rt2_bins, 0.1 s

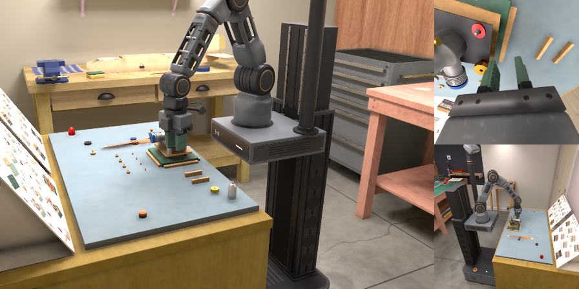R 411 127 96, -1 0 -100, -41 91 0, 31. Base. Camera 851 1285 550, -42 -84 -34, -90 44 2

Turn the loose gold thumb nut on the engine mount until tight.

0 122 124 128 128 128 128 171 128 128 128
